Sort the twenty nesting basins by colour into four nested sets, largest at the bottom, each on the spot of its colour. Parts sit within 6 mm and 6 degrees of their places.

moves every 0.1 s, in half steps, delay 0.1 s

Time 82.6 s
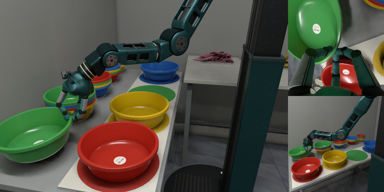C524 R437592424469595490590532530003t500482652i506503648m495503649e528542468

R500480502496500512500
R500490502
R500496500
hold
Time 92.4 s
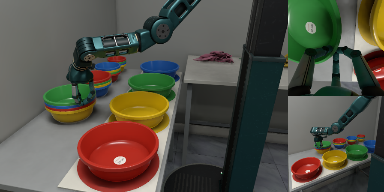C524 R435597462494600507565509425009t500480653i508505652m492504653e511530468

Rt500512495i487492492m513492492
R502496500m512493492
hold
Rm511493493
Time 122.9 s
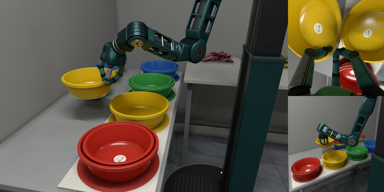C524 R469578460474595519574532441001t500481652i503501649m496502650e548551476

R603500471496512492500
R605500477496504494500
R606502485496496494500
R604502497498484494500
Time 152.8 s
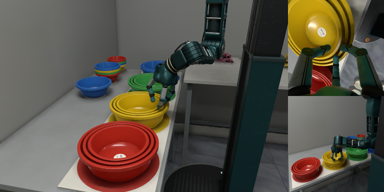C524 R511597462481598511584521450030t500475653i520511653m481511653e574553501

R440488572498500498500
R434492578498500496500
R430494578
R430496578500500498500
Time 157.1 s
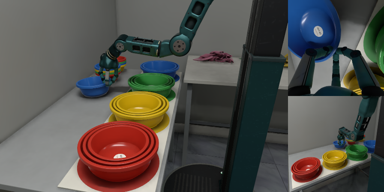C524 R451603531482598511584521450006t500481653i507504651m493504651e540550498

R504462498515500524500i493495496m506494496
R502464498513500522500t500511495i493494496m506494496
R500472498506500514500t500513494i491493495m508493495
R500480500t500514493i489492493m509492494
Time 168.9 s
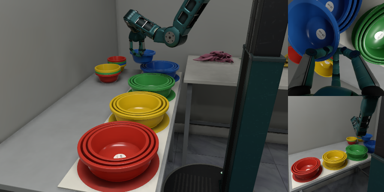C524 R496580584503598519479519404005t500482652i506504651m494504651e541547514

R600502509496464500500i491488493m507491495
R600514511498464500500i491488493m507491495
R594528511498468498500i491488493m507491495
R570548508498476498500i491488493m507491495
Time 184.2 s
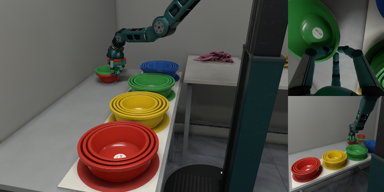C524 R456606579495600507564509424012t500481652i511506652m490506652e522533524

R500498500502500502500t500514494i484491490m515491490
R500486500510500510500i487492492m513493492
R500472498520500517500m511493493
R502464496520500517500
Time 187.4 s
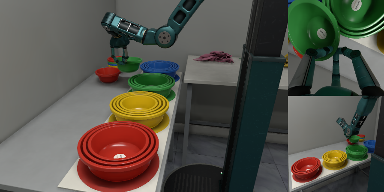C524 R472581544506598517464518409005t500482652i507504651m493504651e527544501

R584500438500476500500t500516491i492491494m505490495
R584500444500466498500i492491494m505490495
R581500450500462498500i493491494m505490495
R579502452500464498500i493490494m505490496
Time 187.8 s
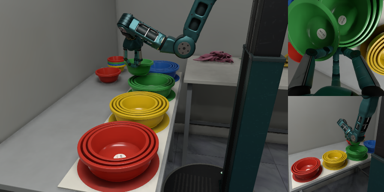C524 R491581531502598518483518403005t500482652i507504651m493504650e550553493

R581506452500464498500i493490494m505490496
R581516452498464498500i493490495m505490496
R563540464498472498500i493490495m505490496
R539564481500482500500i493490494m505490495
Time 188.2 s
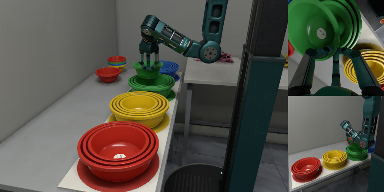C524 R508584520498598518509518402006t500482652i507504651m493504651e574554490

R516564494500490500500i493490494m505490495
R502550498t500512494i494493496m504494497
R500536500t500504498i498497499m501498499
R500526500t500499500i501500500m499500500
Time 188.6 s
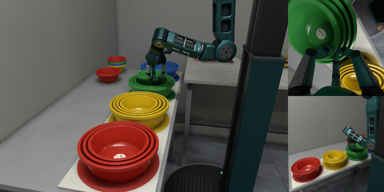C524 R511596519497598518516518403006t500482652i507504651m493504651e581553490

Rt500499500i501501500m499501500
R500502500t500499500i502501500m498501500
Rt500499499i502501500m498501500
R500500500t500495499i507504500m493504500
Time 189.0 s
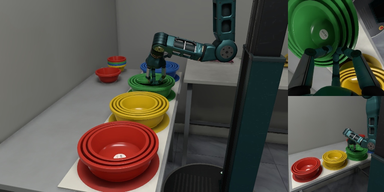C524 R511599519497598518516518403010t500479653i508505651m491505651e581553490

Rt500495500i510505501m491505501
Rt500497500m492505501
R498498502500498500500i506504501m494504501
R484490516500494500500t500502501
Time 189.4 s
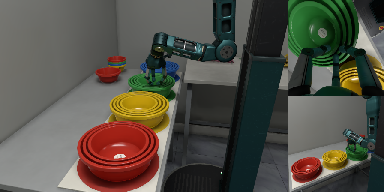C524 R511599519497598518516518403027t500475652i517510652m483510652e581553490

R469484535498490500500t500502500
R451484553496486500500
R438488568498482500500
R432492574498480500500
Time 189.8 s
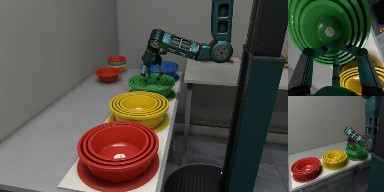C524 R503596528496599515524516404029t500477652i520511652m480511652e571554490

R432496576498480498500
R432496576498480500500
R430498578498480500500
R432500576498480500500
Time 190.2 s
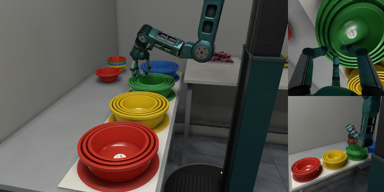C524 R488595545495599512539513409029t500477652i520511652m480511652e555553496

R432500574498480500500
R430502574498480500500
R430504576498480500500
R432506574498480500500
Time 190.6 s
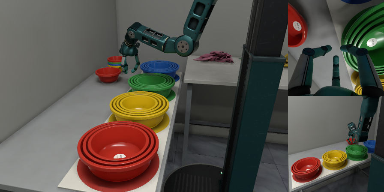C524 R472595561494599509552511415029t500477652i520511652m480511652e539548508

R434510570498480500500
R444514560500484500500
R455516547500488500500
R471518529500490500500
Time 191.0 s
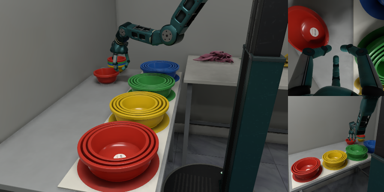C524 R459598576494600507563509423029t500477652i520511652m480511652e526538521

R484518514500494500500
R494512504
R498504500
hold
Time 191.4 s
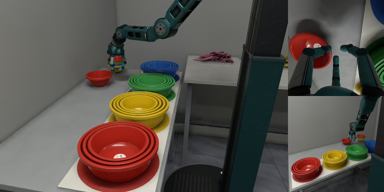C524 R456601579495600506566508425029t500477652i520511652m480511652e523535523

hold
R490490486500496500500
R479482471500492500500
R469486455500488500500
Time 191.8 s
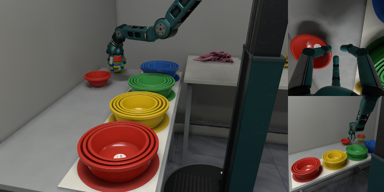C524 R454599576494600506568509427029t500477652i520511652m480511652e523535522

R460494445500486500500
R463502449500488500500
R469508459500492500500
R479512473498494500500
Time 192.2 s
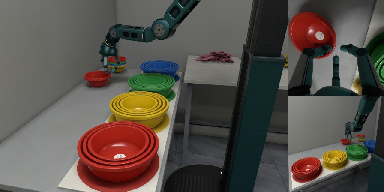C524 R446599566494600506574509433029t500477652i520511652m480511652e520535518

R490514484498494500500
R498510494
hold
hold
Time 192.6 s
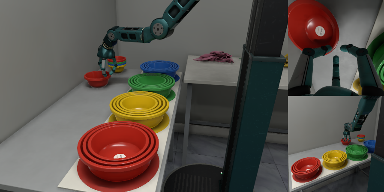C524 R445601564494600505576508435029t500477652i520511652m480511652e519534517

R500514500
R500528500t500502500i498499500m502499500
R500532500t500504500i496498500m503498500
R500528502m503498500
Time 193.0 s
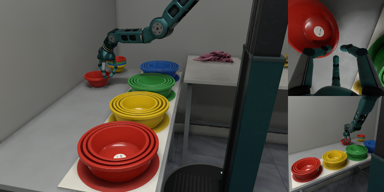C524 R445606563494600505576508435026t500479652i518511652m482511652e518533518

R500518500t500504500i496498500m504498500
R500508500t500499500i496498500m504498500
Ri496498500m504498500
Ri496498500m504498500
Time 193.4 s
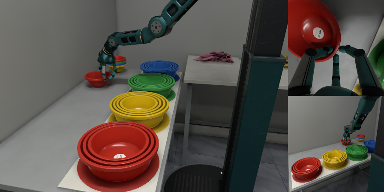C524 R445608564494600505576508435018t500480652i514508653m486508652e517532518

Ri496497500m504498500
Ri495497500m504498500
Ri495497500m504498500
Ri495497499m504498500
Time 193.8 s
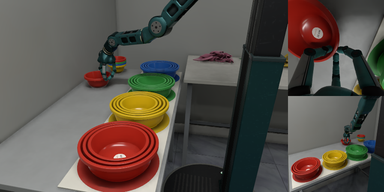C524 R445608564494600505576508435012t500479652i509505653m490506652e517532518

Ri500500499m504498500
Rm504498500
Rt500502499i497498498m502499498
Rt500507497i490494495m508496494
Rt500512495i484491491m513492491
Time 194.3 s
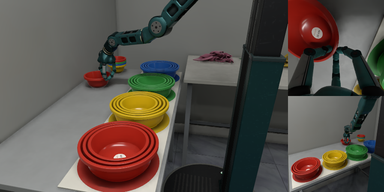C524 R445608564494600505576508435009t500479652i508505652m493504652e517532518

Rt500512495i483490490m515491490
R500498500502500502500i484491490
R502490500508500510500
R502480498515500518500
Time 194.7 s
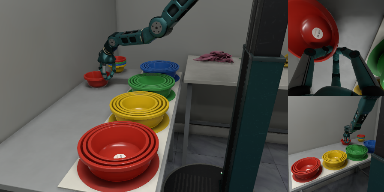C524 R445608564491599508576512436005t500481652i506503652m494503651e519535517

R502472496519500519500
R502468498517500520500
R502464498510500514500
R500464500
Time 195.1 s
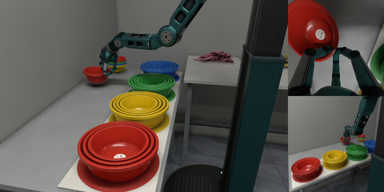C524 R445600564478596519573529438005t500481652i506503652m494503651e529543511

R498470500
R500478500
R500488500
hold
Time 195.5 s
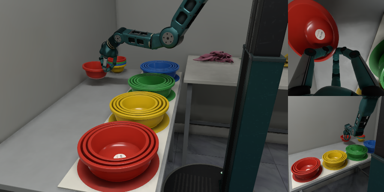C524 R445596564478596519573529438005t500481652i506503652m494503651e529543511

hold
hold
R502478490500502500500
R505456474
R513450448500504498500
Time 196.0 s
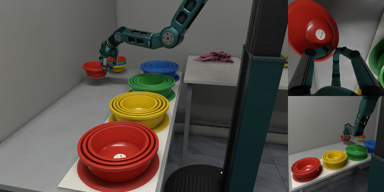C524 R445592562478596519572529437005t500481652i506503652m494503651e530544509

R520456421498506498500
R523466405498506498500
R523476397498506498500
R523482395498508498500
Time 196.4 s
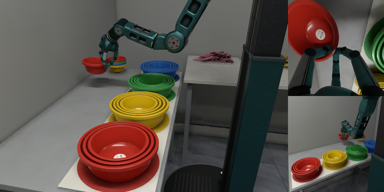C524 R449583545479596519570528434005t500481652i506503652m494503651e536548500

R523488395498510496500
R523492395498508496500
R523496393496508496500
R525498393496508496500
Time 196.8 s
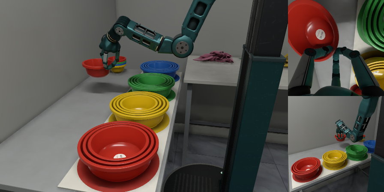C524 R455581521482597519566526430005t500481652i506503652m494503651e540550492

R525498395498508498500
R523500395498510498500
R521500393498510496500
R523500393496508496500
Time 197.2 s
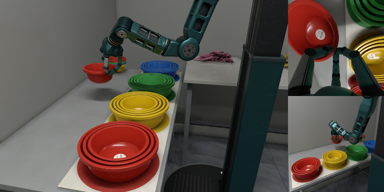C524 R460580498485597519561524425005t500481652i506503652m494503651e541550485

R523500395496508498500
R523502395498508498500
R523500395498506496500
R525498395496506496500
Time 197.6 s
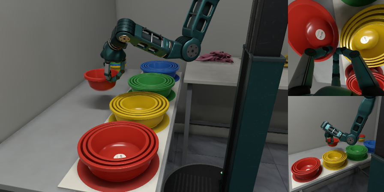C524 R465581475487598518557522421005t500481652i506503652m494503651e539549476

R525500395
R527500397498502498500
R529500397496500498500
R531500399496496498500
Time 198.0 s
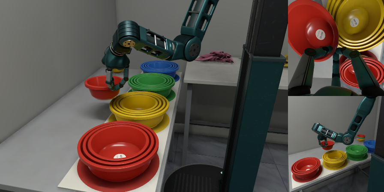C524 R471580452489598516555520419005t500481652i506503652m494503651e537545466

R535500401498488496500
R539498403498480496500
R543498403496476498500
R543500401496480498500
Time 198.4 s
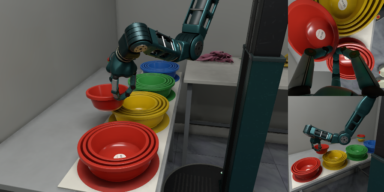C524 R479580430489598514564518425005t500481652i506503652m494503651e539542457

R539500399496484498500
R537498401498482498500
R539500401498480496500
R539508403496480496500
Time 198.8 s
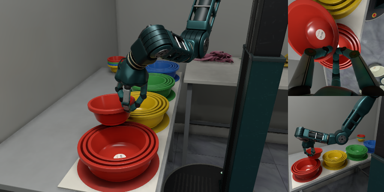C524 R488580408489599511574516435005t500481652i506503652m494503651e541536445

R536520413496482498500
R524544441498488498500
R511564474498492500500
R504562492
